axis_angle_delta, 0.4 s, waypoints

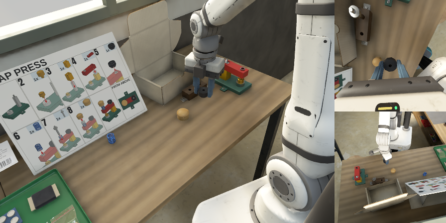R 452 22 111, 0 1 -100, -78 -62 0, 36. Camera -126 335 593, 72 -23 -65, -36 -93 -7

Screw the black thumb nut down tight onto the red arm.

position: 10.1 -11.7 2.3; rotation: -0.03 -0.03 1.00 14.6; gripper: 2.4
